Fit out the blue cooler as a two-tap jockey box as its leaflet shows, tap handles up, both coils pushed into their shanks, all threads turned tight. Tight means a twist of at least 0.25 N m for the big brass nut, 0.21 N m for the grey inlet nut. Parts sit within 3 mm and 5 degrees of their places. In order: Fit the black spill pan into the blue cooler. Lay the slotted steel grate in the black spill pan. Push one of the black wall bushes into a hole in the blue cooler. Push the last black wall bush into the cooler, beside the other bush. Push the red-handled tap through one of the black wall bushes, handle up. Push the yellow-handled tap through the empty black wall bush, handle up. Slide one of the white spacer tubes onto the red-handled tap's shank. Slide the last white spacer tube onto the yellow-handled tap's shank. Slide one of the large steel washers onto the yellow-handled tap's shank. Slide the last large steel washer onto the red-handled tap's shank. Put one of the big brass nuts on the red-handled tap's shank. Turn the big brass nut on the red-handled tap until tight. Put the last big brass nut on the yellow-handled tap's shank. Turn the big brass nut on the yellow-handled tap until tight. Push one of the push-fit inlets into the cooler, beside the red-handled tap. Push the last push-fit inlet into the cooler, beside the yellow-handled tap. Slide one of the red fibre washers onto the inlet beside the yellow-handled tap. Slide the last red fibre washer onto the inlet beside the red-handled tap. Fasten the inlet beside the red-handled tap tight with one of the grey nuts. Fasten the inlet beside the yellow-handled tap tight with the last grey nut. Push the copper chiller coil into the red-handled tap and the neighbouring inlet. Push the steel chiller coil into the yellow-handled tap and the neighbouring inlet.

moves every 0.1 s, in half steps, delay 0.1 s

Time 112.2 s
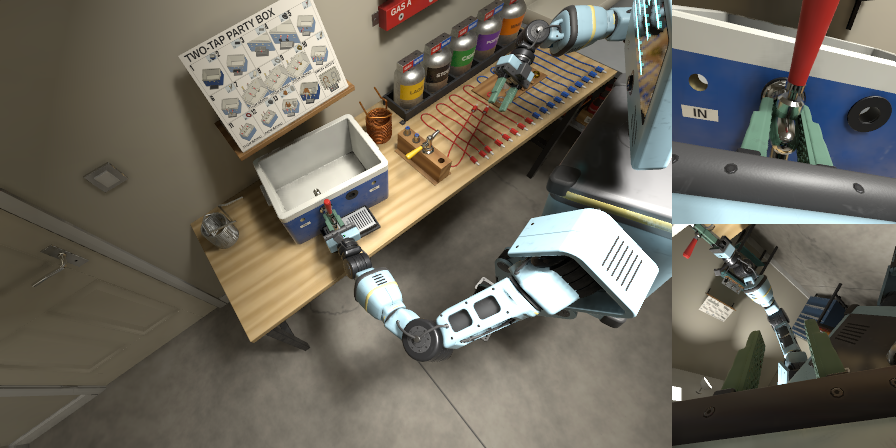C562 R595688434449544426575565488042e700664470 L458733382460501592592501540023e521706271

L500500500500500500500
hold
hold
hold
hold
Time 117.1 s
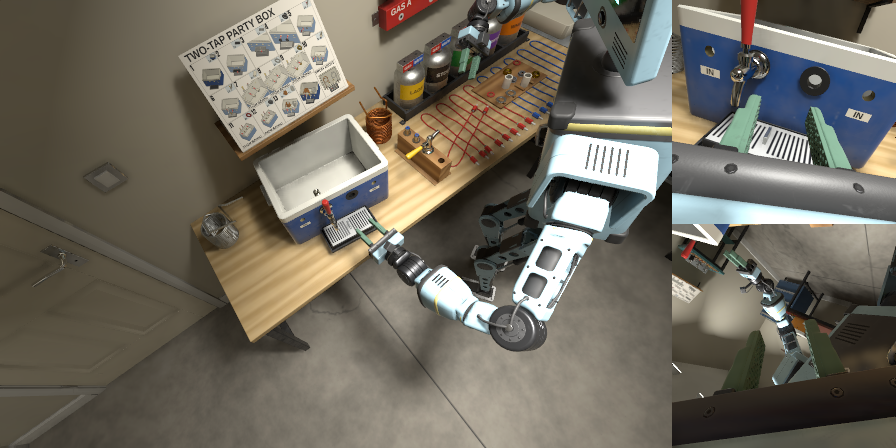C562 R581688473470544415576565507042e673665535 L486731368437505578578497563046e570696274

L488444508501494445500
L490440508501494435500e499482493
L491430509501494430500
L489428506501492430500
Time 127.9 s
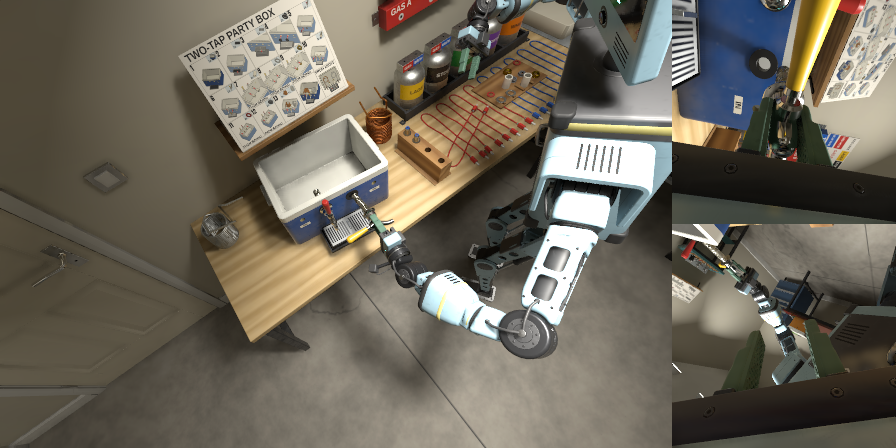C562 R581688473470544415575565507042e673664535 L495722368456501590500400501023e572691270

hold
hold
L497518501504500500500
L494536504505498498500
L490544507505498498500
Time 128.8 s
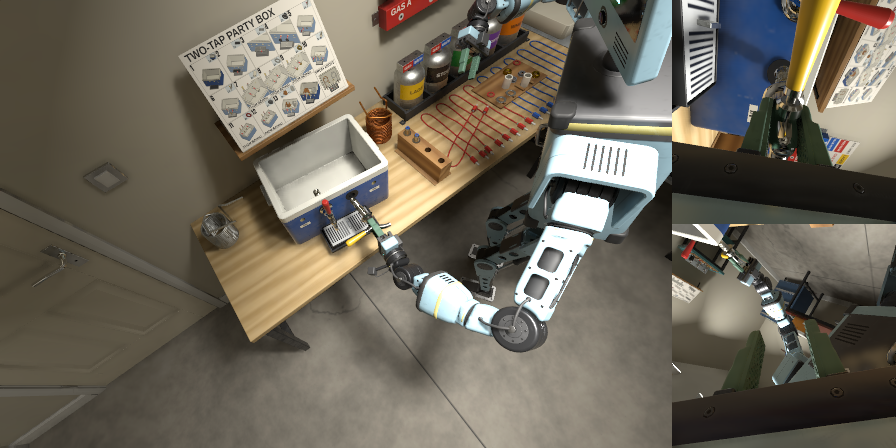C562 R581688473470544415575565507042e673664535 L492732371455499589498400498023e571701276

hold
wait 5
L500496500
hold
hold
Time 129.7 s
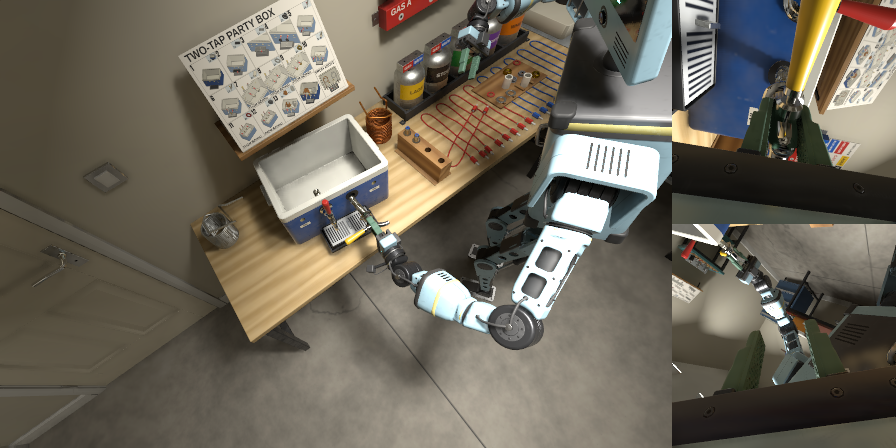C562 R581688473470544415575565507042e673664535 L492732372455499589498400498023e571701276

hold
L499498502
L498498504
L498498505499500502500
L497498507
L496498509
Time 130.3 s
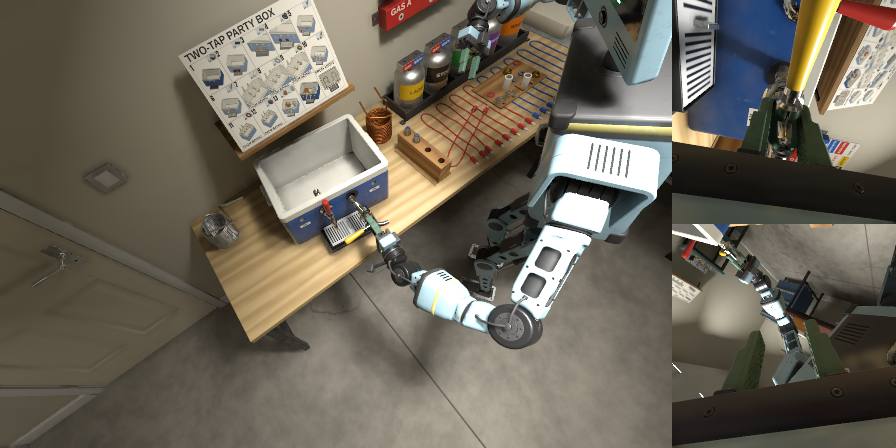C562 R581688473470544415575565507042e673664535 L491732373455500589499400499023e570701277

L496498509
L496496509
L495496511
L500498500
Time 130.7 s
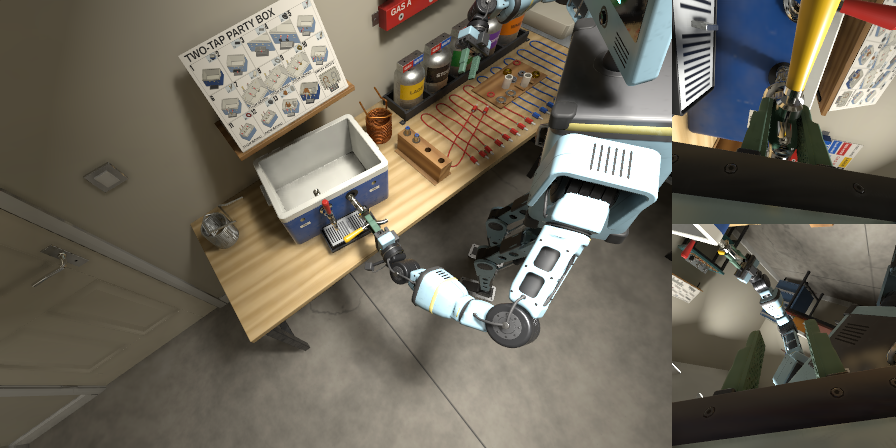C562 R581688473470544415575565507042e673664535 L491732374455500589499400499023e569702278

hold
L501498503
hold
hold
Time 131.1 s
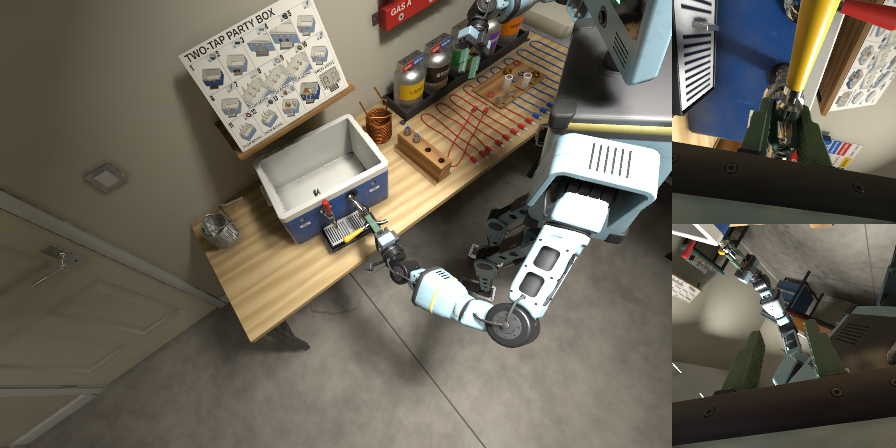C562 R581688473470544415575565507042e673664535 L491732374454500589499400499023e570702278

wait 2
L502496501
L503496499
L501496498
L500494500
L499494502
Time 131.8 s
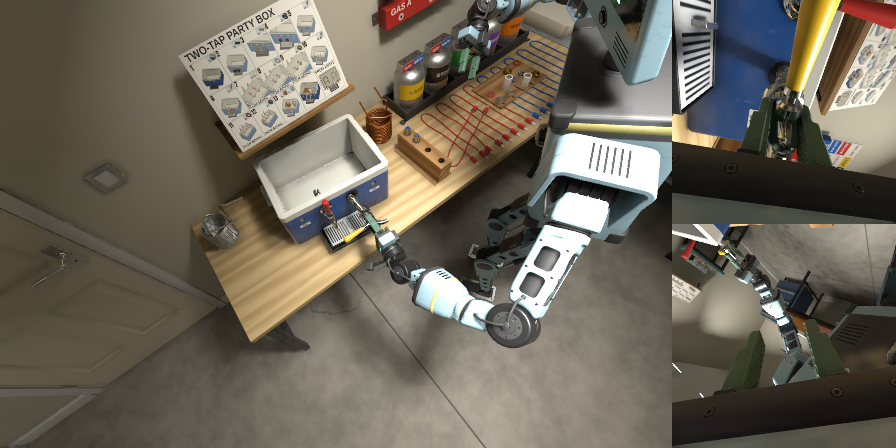C562 R581688473470544415575565507042e673664535 L491731374455500589499400499023e570701277

L498496505
L496498509
L494498513
L500498500
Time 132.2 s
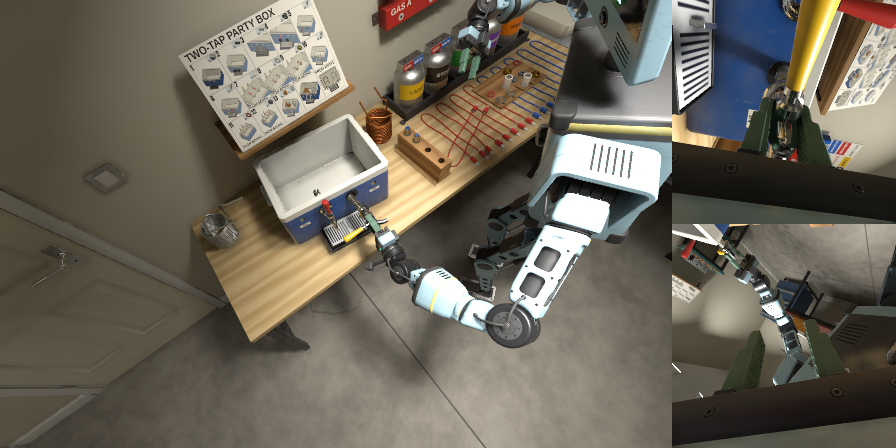C562 R581688473470544415575565507042e673664535 L491731374455499589499400499023e570702278

hold
hold
hold
hold
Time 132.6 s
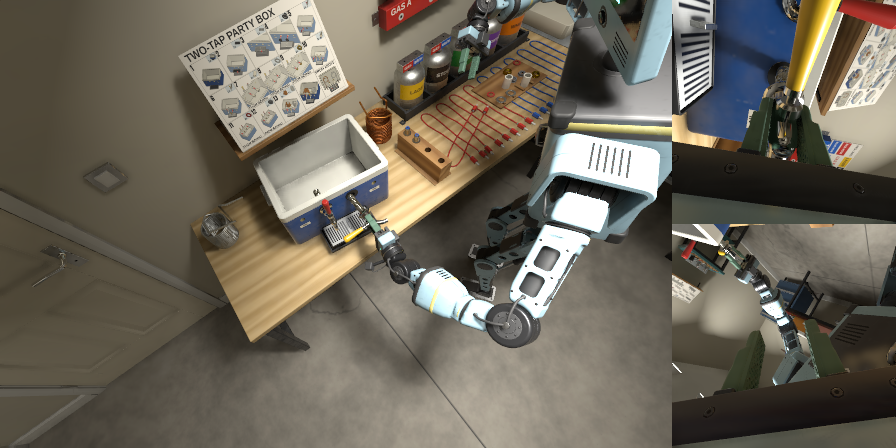C562 R581688473470544415575565507042e673664535 L491731374455500589499400499023e570702277

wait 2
L501496498
L502498496504502502500
L502502496
L500504500
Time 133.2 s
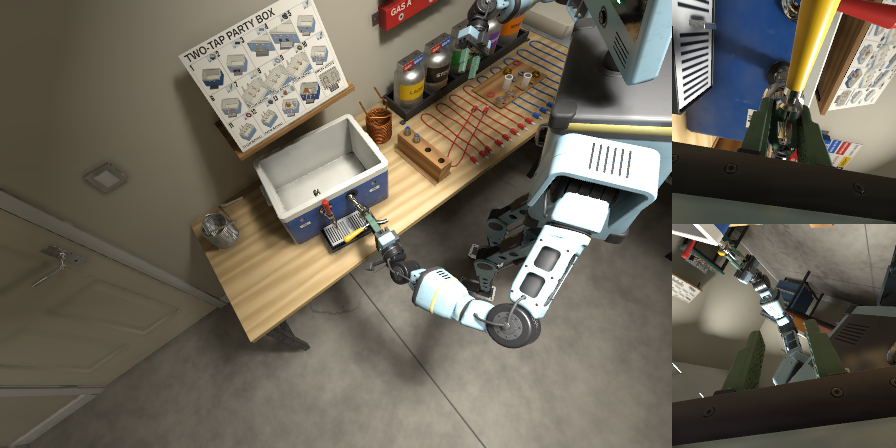C562 R581688473470544415575565507042e673664535 L491731373455499590499400498023e570702277

L499500506
L496498509
L495498511
L500498500
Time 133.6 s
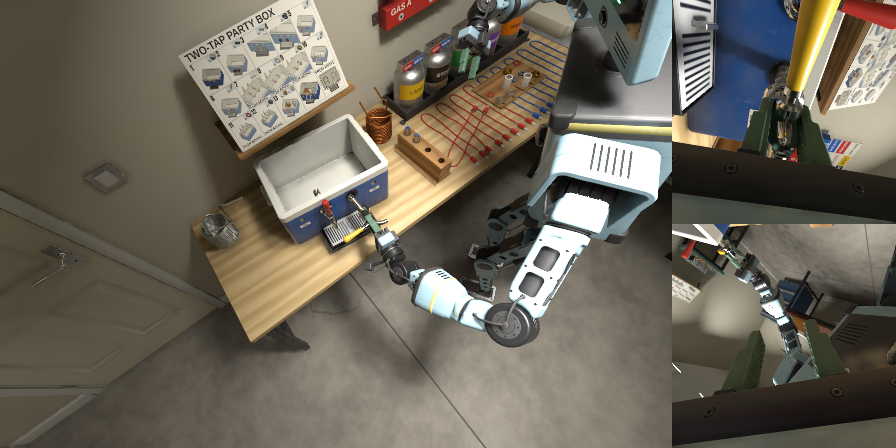C562 R581688473470544415575565507042e673664535 L491732374456499590499400498023e569702278

hold
hold
hold
hold
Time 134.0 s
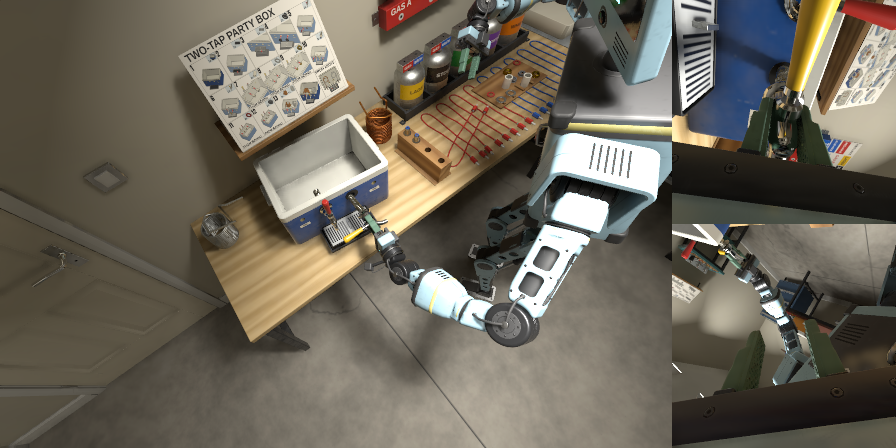C562 R581688473470544415575565507042e673664535 L491732374455499589499400498023e570702278

hold
L502498501
L503498499502498501500
L503498497
L503496497
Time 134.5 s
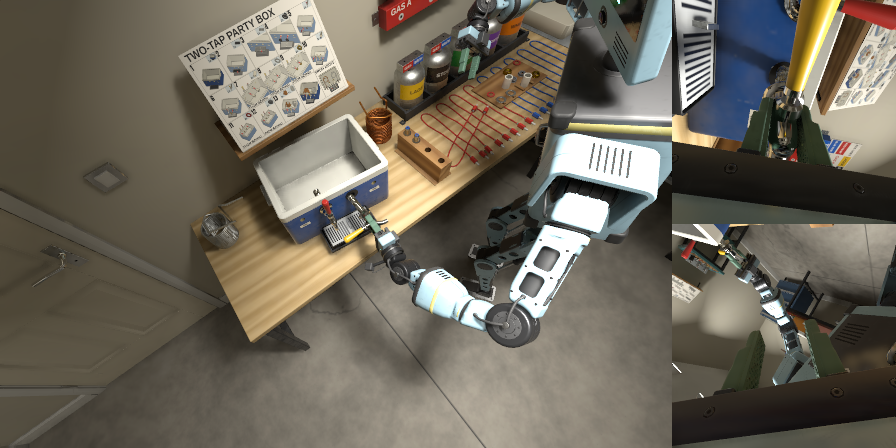C562 R581688473470544415575565507042e673664535 L491732373455499589499400498023e570702278

L502494501
L499496506500500500500
L498496510
L496496509
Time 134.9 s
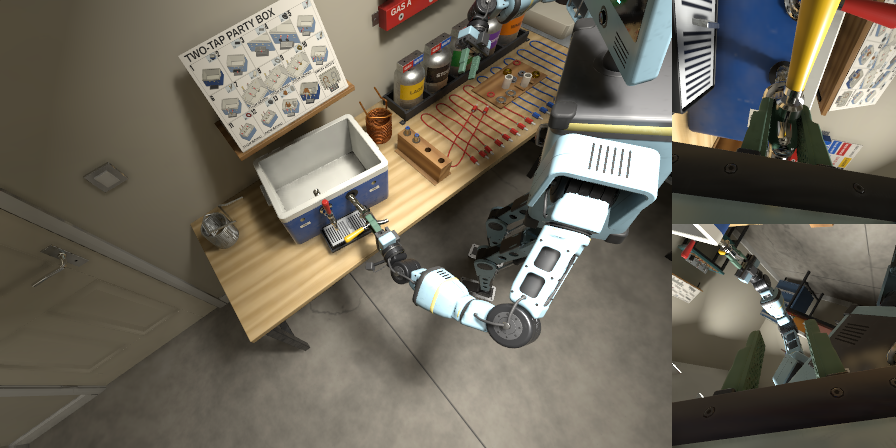C562 R581688473470544415575565507042e673664535 L491732374454500589498400499023e570702277

L495496511
L500498500
hold
hold
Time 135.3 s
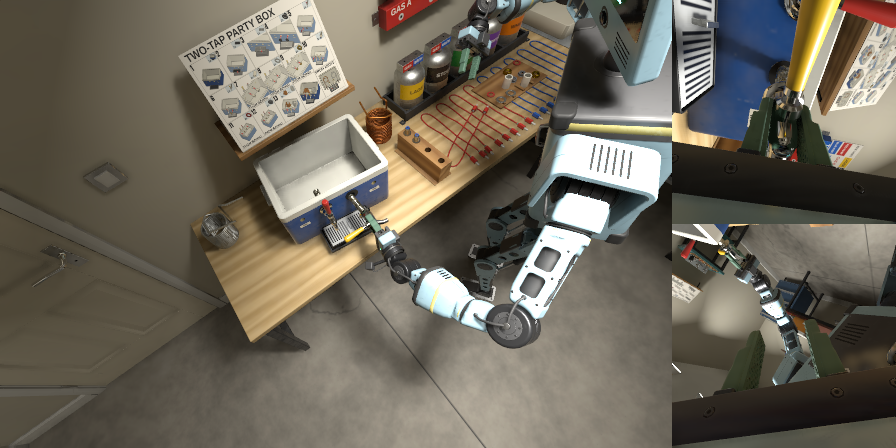C562 R581688473470544415575565507042e673664535 L491732374455500589498400499023e570702277

hold
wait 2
L499496502
L500494500
L501494498504500502500
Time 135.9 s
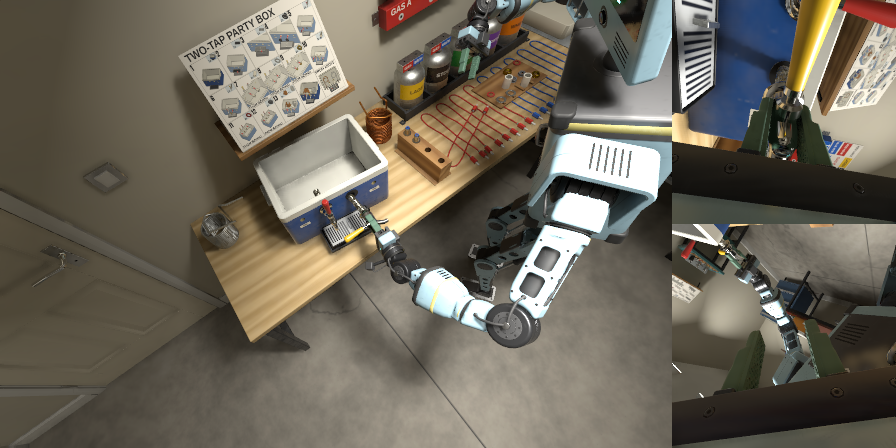C562 R581688473470544415575565507042e673664535 L491732374455500589498400499023e570702277

L498496495
L495498496
L495498502
L495498506
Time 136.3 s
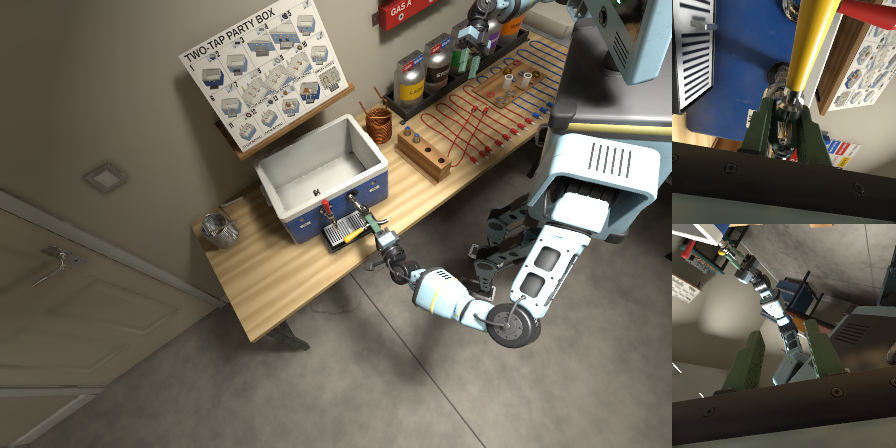C562 R581688473470544415575565507042e673664535 L490731374455499589499400498023e570702278

L496498509
L500498500
hold
hold
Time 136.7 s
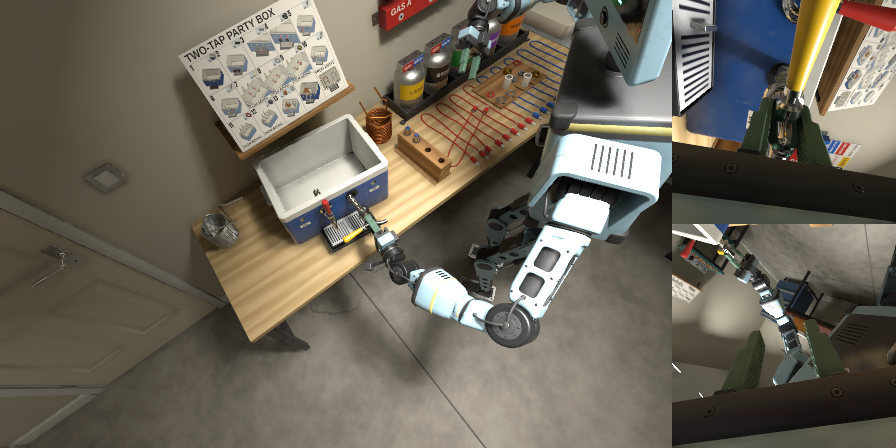C562 R581688473470544415575565507042e673664535 L490732373455499589498400498023e570702278

L502496501
hold
hold
hold
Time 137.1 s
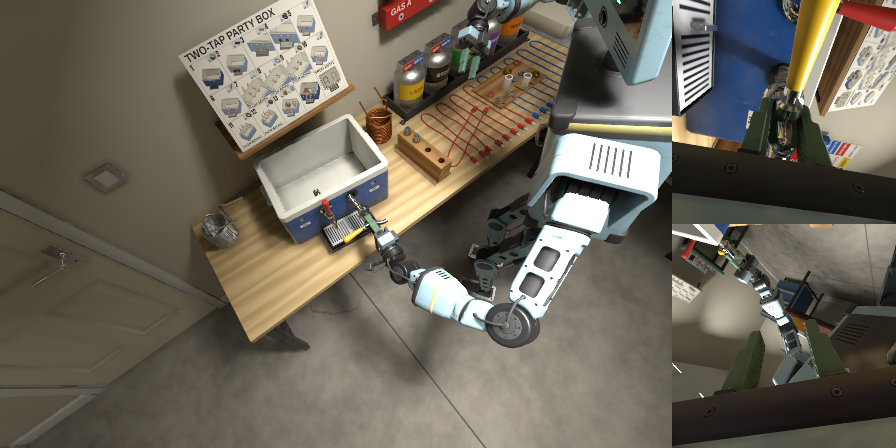C562 R581688473470544415575565507042e673664535 L491731374455499589498400498023e570702278

L502498496501500503500
L504498495
L507496499
L505494504
L499496506
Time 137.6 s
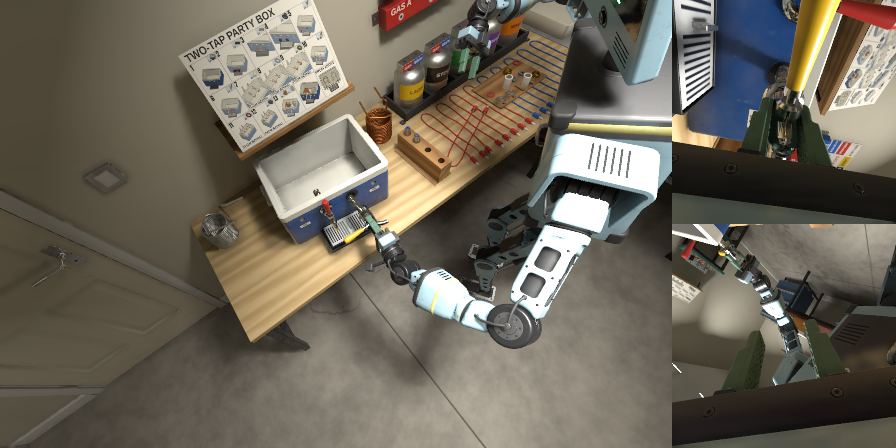C562 R581688473470544415575565507042e673664535 L491731373455499589499400499023e570702277

L496498509
L495498511
L500498500
hold
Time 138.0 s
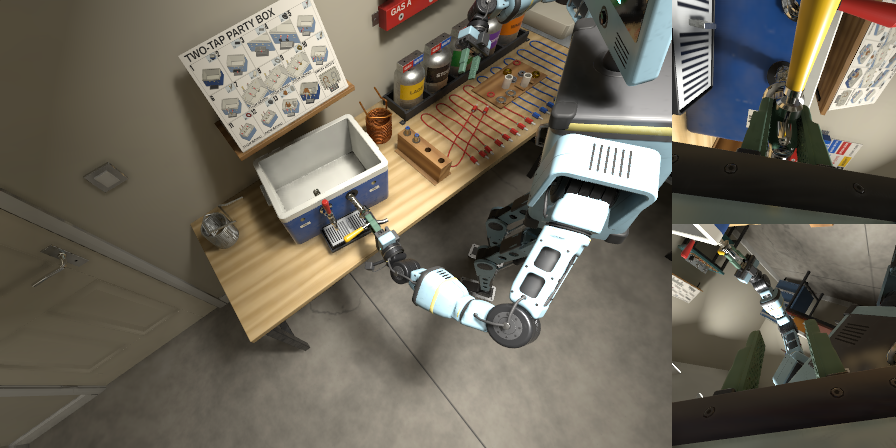C562 R581688473470544415575565507042e673664535 L491731374455499589499400499023e570702278

hold
L502496501
hold
hold
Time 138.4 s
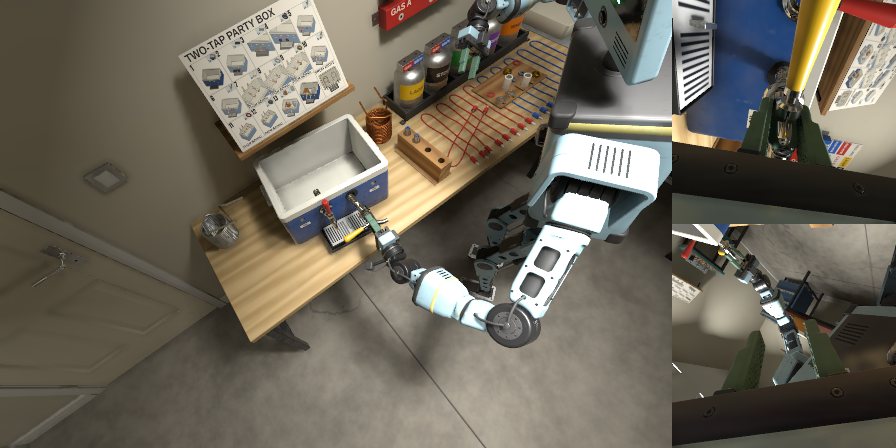C562 R581688473470544415575565507042e673664535 L491731374455499589499400499023e570702277

hold
L501498498
L502498496502502501500
L500498496
L495496496
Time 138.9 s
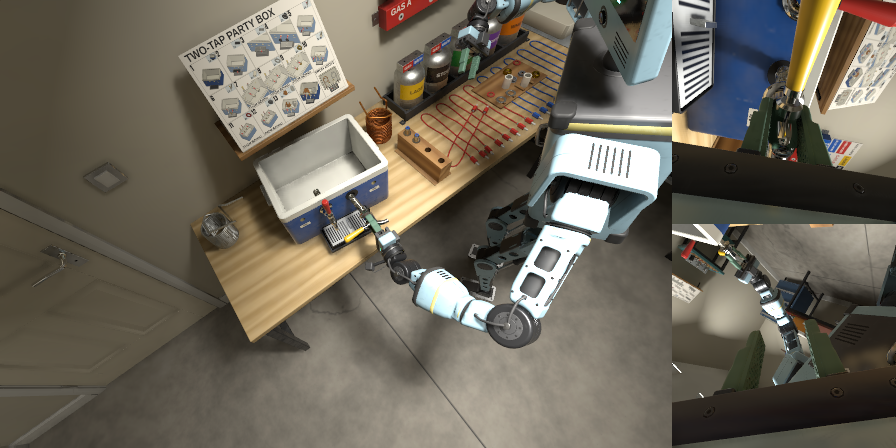C562 R581688473470544415575565507042e673664535 L491731373455499590499400499023e570701277

L494496499
L495498506
L496498509
L500498500
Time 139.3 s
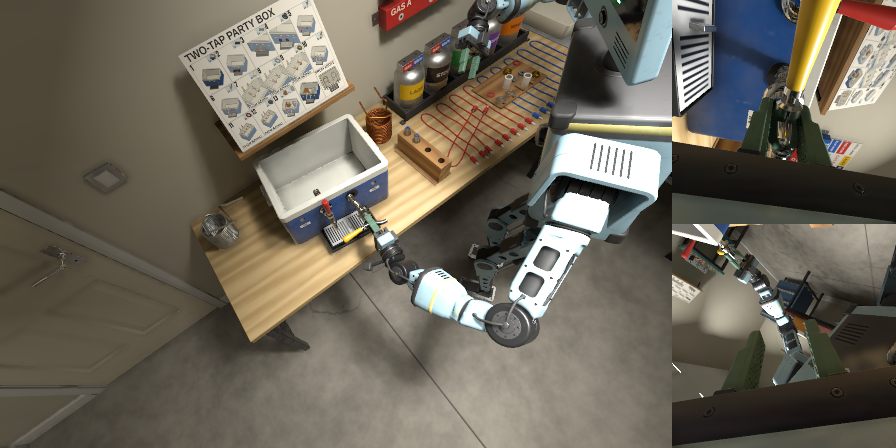C562 R581688473470544415575565507042e673664535 L490731374455499590499400499023e569702278

hold
hold
hold
hold
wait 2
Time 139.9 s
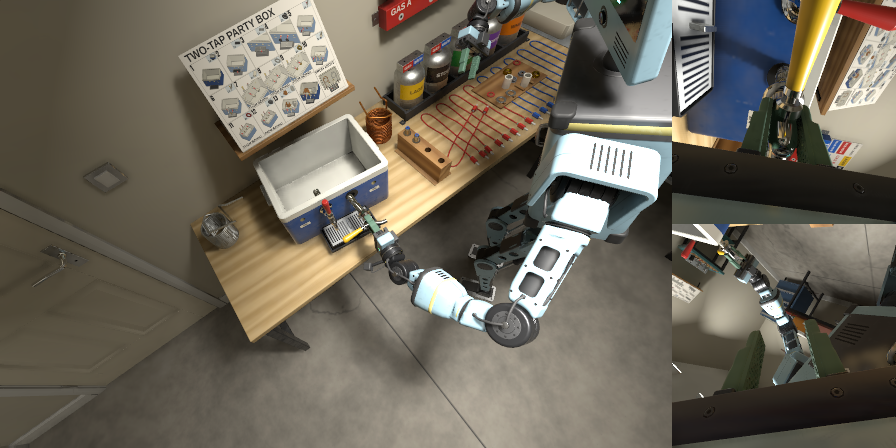C562 R581688473470544415575565507042e673664535 L490731374455499589499400499023e569702278

L503496499
L503496497502498501500
L503500497
L503504499
L499502502
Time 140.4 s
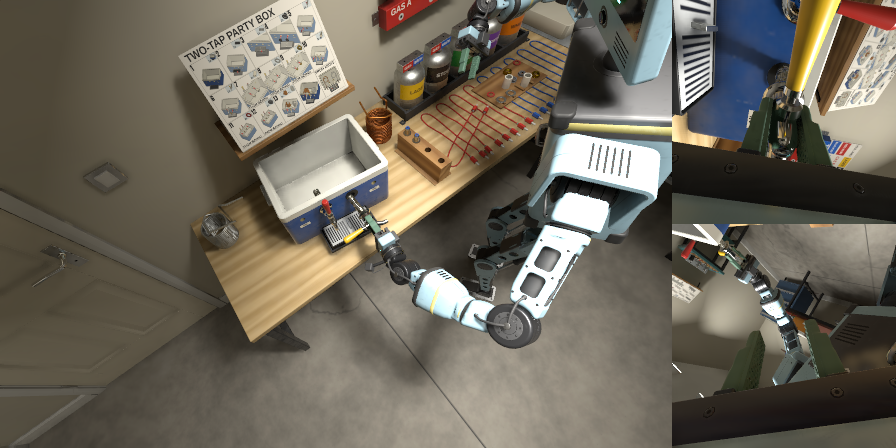C562 R581688473470544415575565507042e673664535 L491732373455499589499400499023e570702277

L497500507
L496498509
L496498509
L494498513
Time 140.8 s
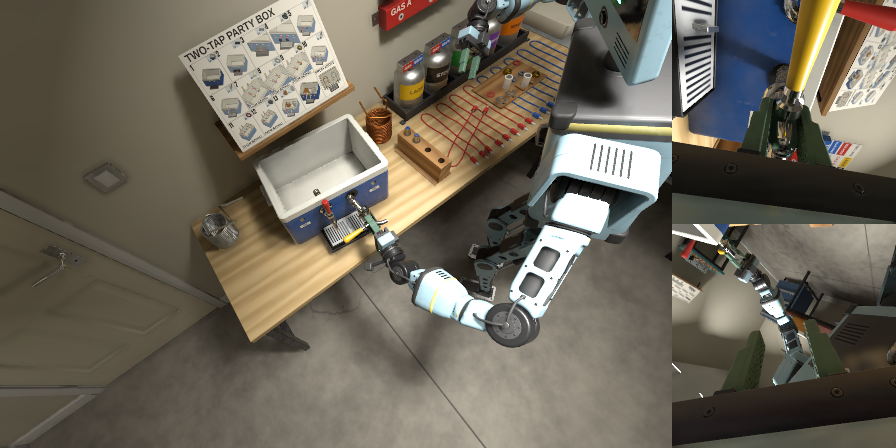C562 R581688473470544415575565507042e673664535 L490732374455499589499400499023e570702278

L500498500
hold
hold
hold
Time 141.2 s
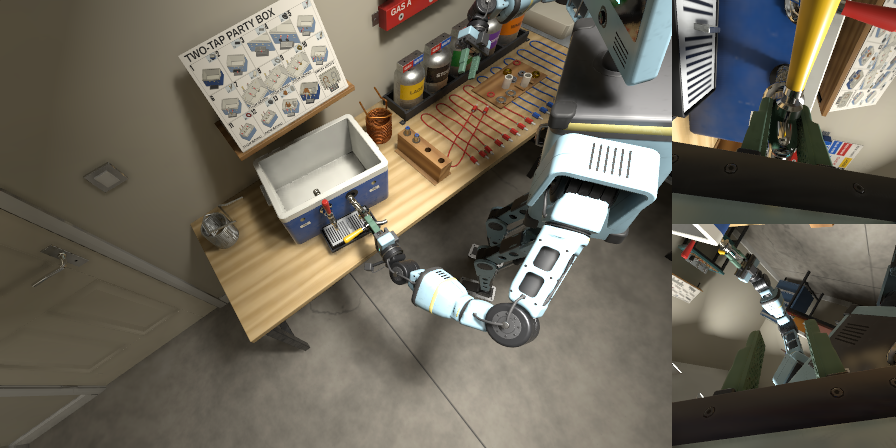C562 R581688473470544415575565507042e673664535 L490732374455500589499400499023e570702278

hold
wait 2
L503496499
hold
L507498499
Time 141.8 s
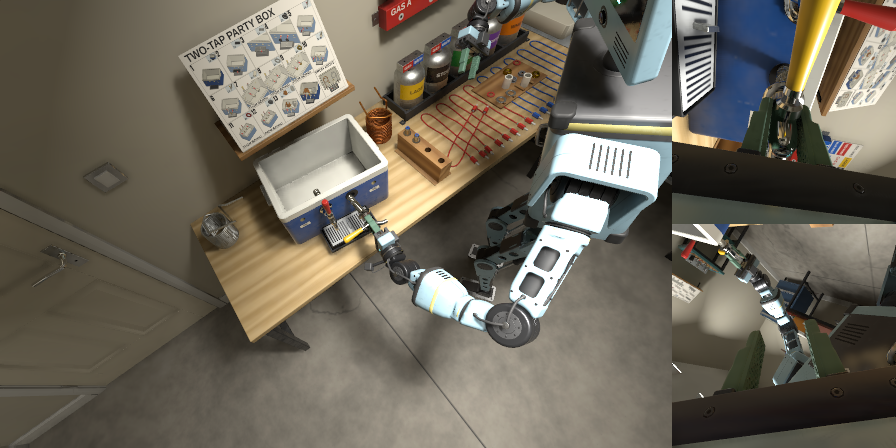C562 R581688473470544415575565507042e673664535 L491732374455499589499400499023e570702278

L505498502
L502498505
L498496510
L496498509
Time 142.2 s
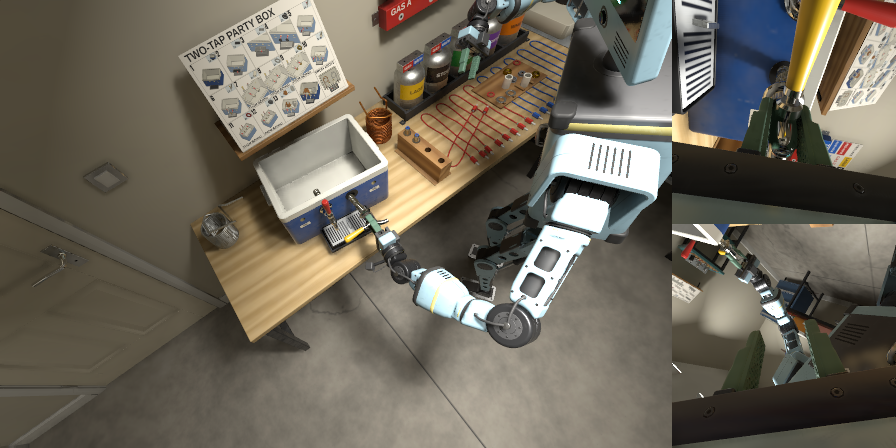C562 R581688473470544415575565507042e673664535 L491732374455499589499400499023e570703278

L500498500
hold
hold
hold
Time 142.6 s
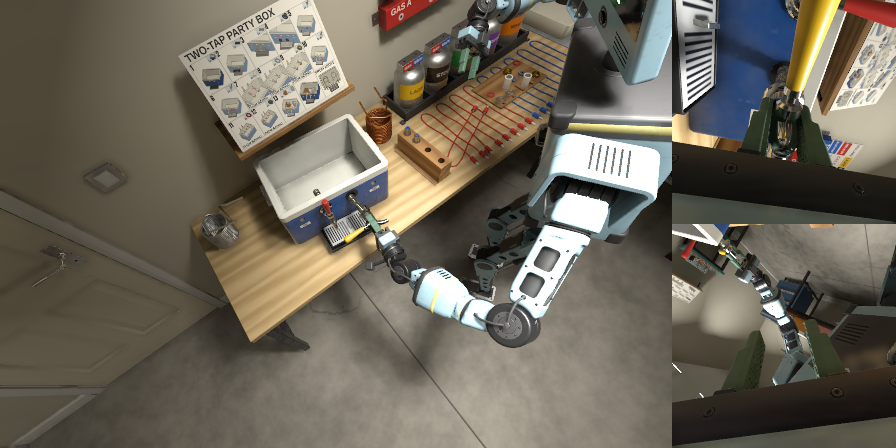C562 R581688473470544415575565507042e673664535 L491732374455500589499400499023e570703278

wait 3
L501496498
L502496496503500499500
L502494495
L502494496
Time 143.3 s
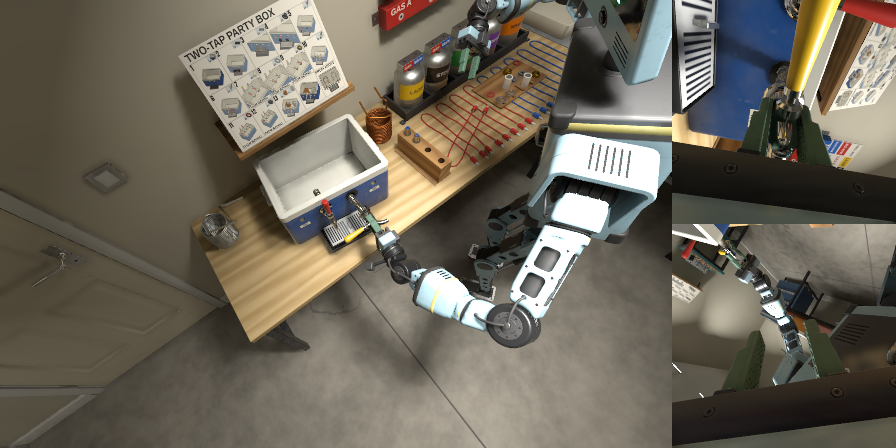C562 R581688473470544415575565507042e673664535 L491732374455500589498400499023e571702277

L498492499
L497492503
L496494505
L497498507
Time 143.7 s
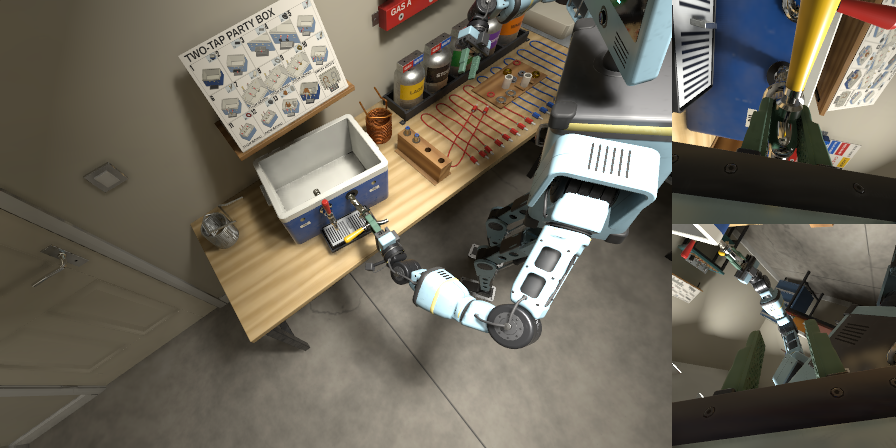C562 R581688473470544415575565507042e673664535 L491731374455500589498400499023e570702277

L496498509
L495498511
L500498500
hold
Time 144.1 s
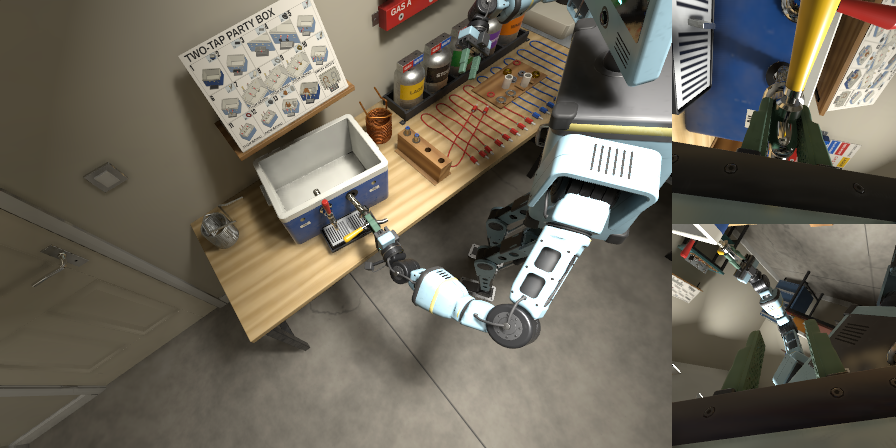C562 R581688473470544415575565507042e673664535 L491731374455499589498400498023e570702278

hold
hold
hold
hold
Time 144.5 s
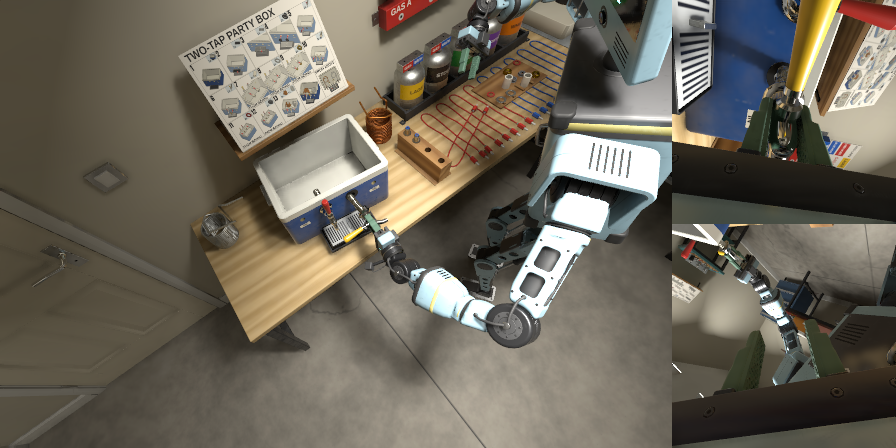C562 R581688473470544415575565507042e673664535 L491731374455500589498400499023e570702277

hold
L502496501
L503496497503502503500
L503500497
L502504496
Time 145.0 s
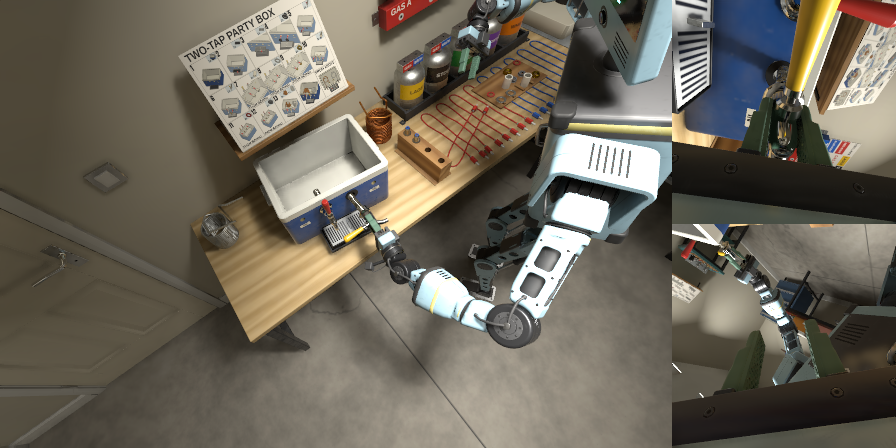C562 R581688473470544415575565507042e673664535 L491731373455499589499400498023e570702277

L500506500
L499504502
L497502507
L496498509
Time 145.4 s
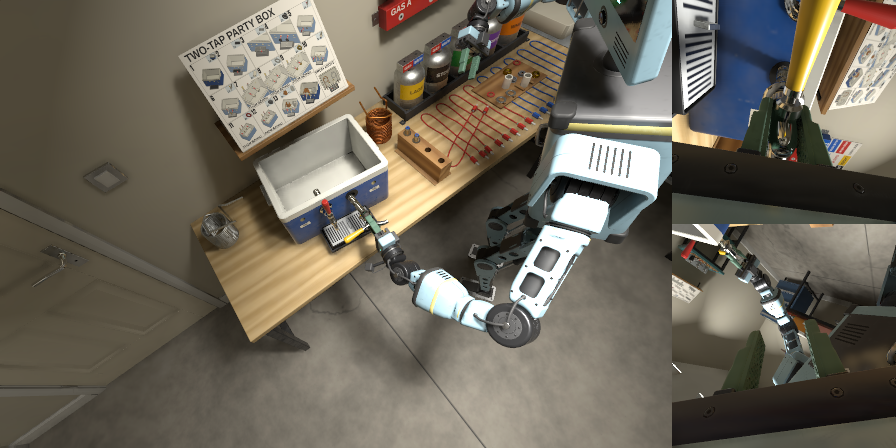C562 R581688473470544415575565507042e673664535 L491732374455499589499400498023e570703278

L496498509
L500498500
hold
hold
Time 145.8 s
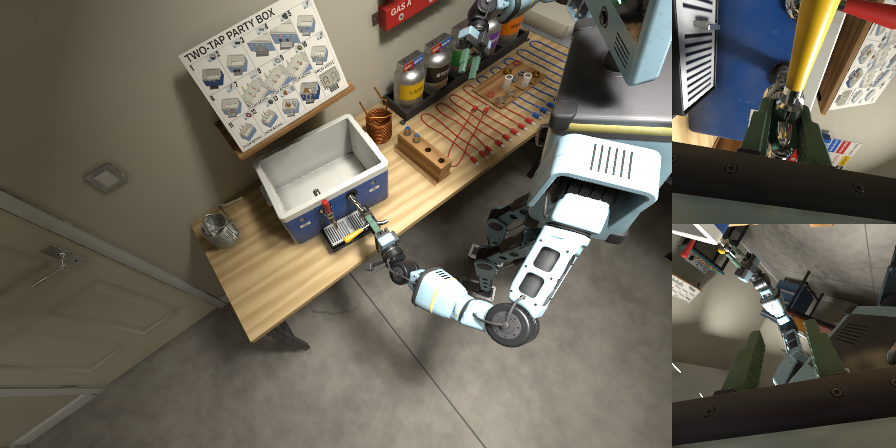C562 R581688473470544415575565507042e673664535 L491733374455499589499400498023e570703278

hold
hold
hold
L502496496
L503494493501502503500
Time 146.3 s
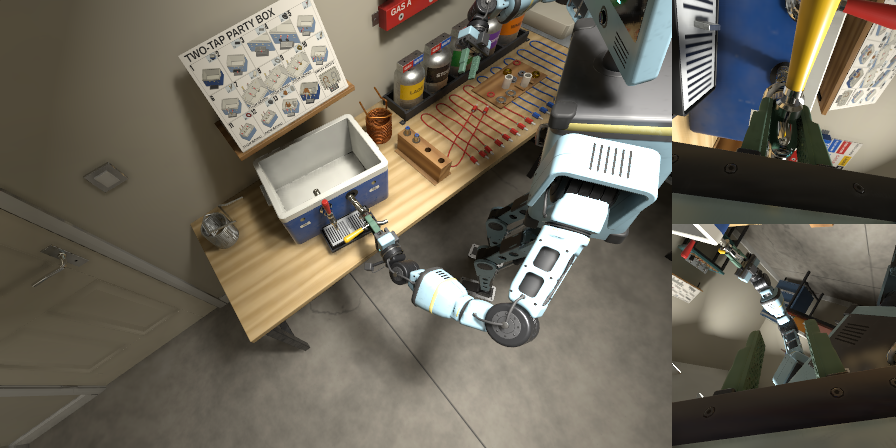C562 R581688473470544415575565507042e673664535 L491732374455499589499400498023e570703278

L503492493500512504500
L500492496501518507500
L497494497500512504500
hold
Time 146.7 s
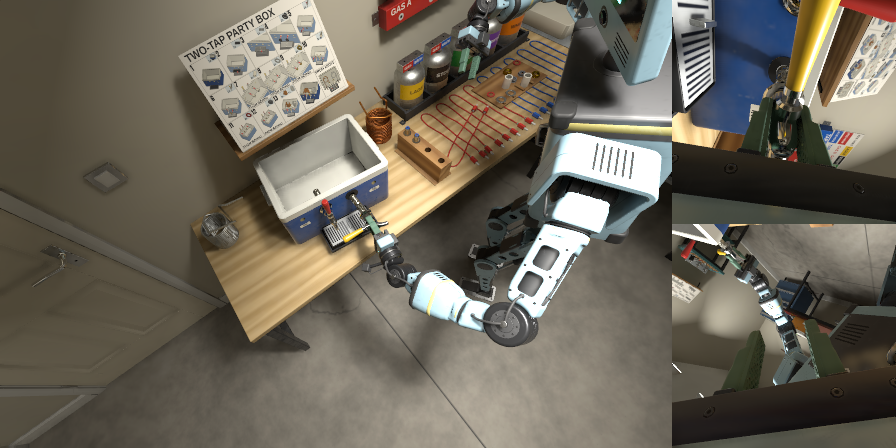C562 R581688473470544415575565507042e673664535 L491732372464498593502400499023e567699278

hold
hold
hold
L498498504504500502500
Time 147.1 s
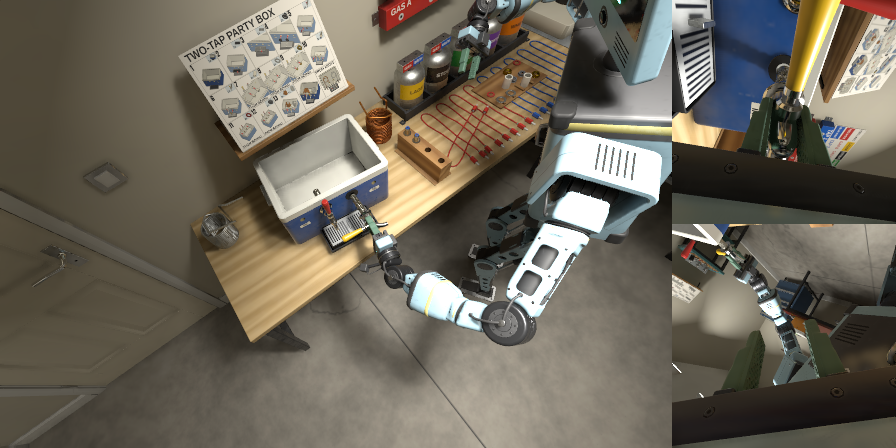C562 R581688473470544415575565507042e673664535 L491732372464499593502400499023e567699278

L498498505
L498498508
L497496507
L496498509
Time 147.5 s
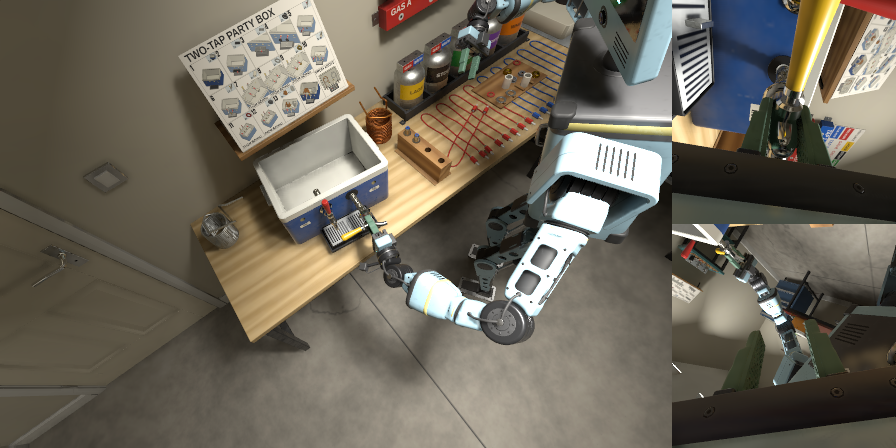C562 R581688473470544415575565507042e673664535 L491732374464498593502400499023e566700279

L496498509
L496496509
L496496509
L497498507
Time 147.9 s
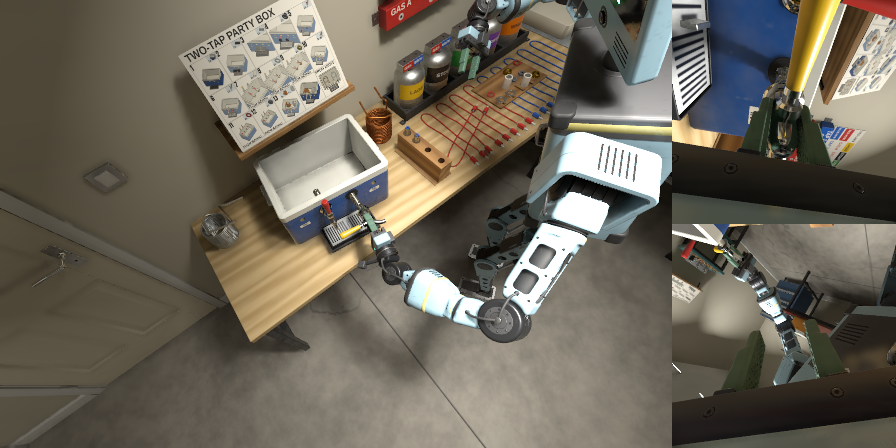C562 R581688473470544415575565507042e673664535 L490731376464498593502400499023e565701280

L498498505
hold
hold
hold
L499498506
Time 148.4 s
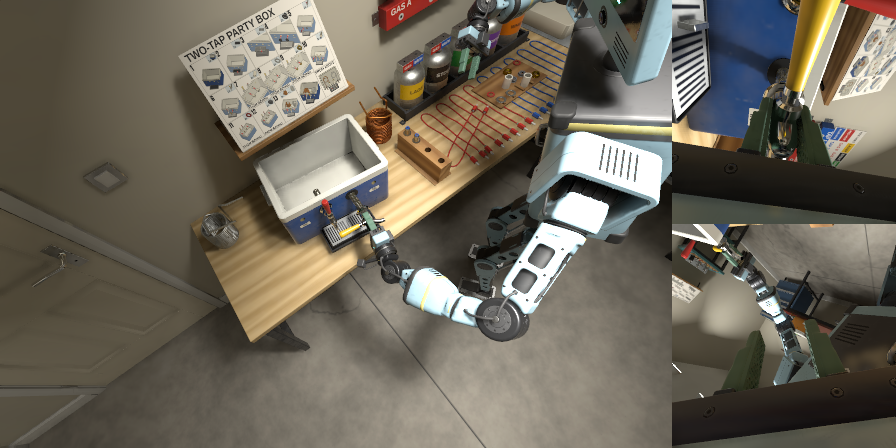C562 R581688473470544415575565507042e673664535 L489732377464498593502400499023e565702281

L496498514
L492498518502502501500
L491498520499502506500
L493498516486500531500
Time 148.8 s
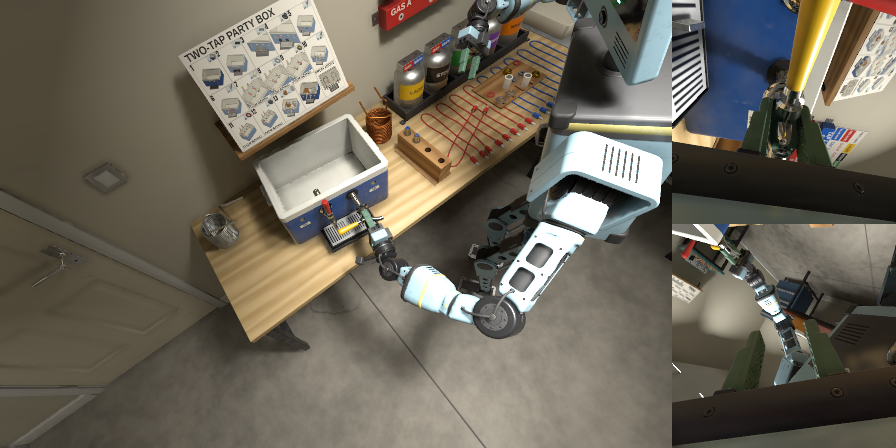C562 R581688473470544415575565507042e673664535 L488732380465498594504400500023e563703283

L497498512473500554500
L498496508468500565500
L500498509469500567500
L499498511468502569500
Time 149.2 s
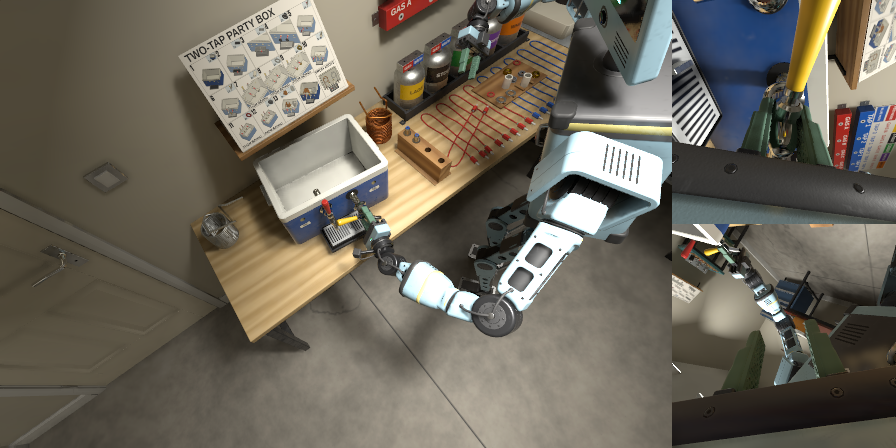C562 R581688473470544415575565507042e673664535 L487732382464503593547414521023e564705284

L498496510467502566500
L498496510467502566500
L498498508467502568500
L498498508468500569500
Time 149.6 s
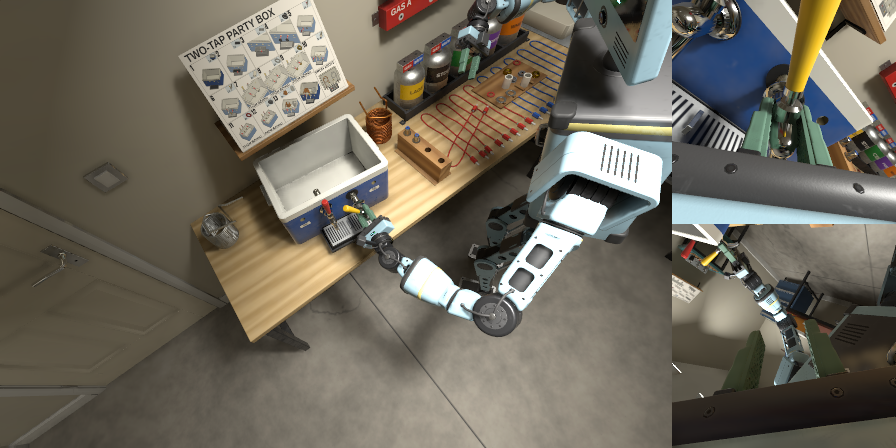C562 R581688473470544415575565507042e673664535 L486731384462507592581456538023e565708285

L498496510468500565500
L496496514475500550500
L492496518483502536500
L489498524493502521500
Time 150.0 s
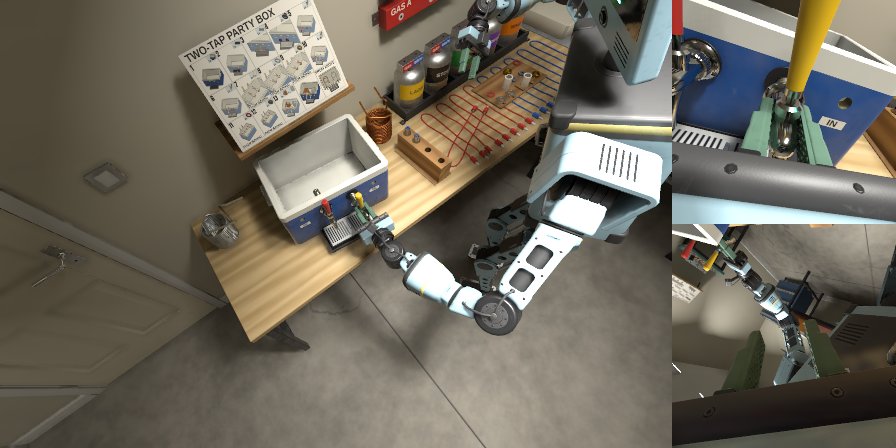C562 R581688473470544415575565507042e673664535 L485731387458509590591498542023e566711288

L488498525
L491498520
L493498515
hold
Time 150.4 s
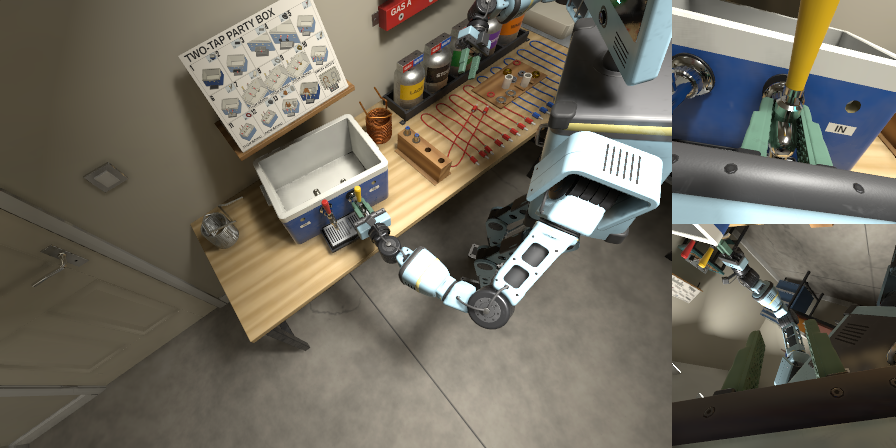C562 R581688473470544415575565507042e673664535 L483731392458508590591501542023e563712291

hold
L500498500500500500500
hold
hold
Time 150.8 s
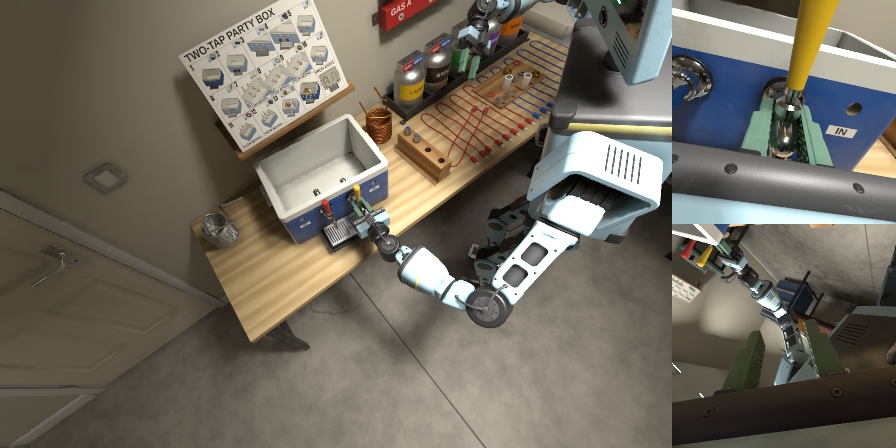C562 R581688473470544415575565507042e673664535 L483731392458509590591501542023e563712291

L500500500
L498500504
L498500505
L497500507
